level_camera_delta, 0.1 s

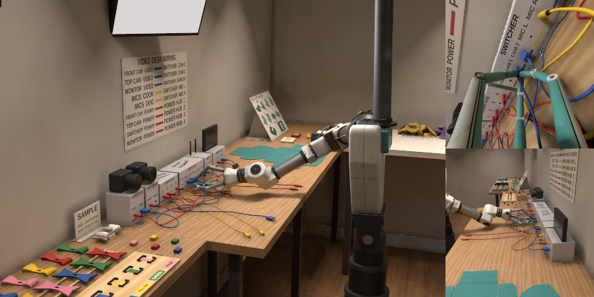R -116 677 2300, -92 24 32, 19 97 -17, 3, tips 0 -12 198, 5 3 199, -4 4 199. Base. Camera 717, 0 22 98, 100 0 0

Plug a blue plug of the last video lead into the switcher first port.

R499502501500500500499t500497503i491493496m507496497
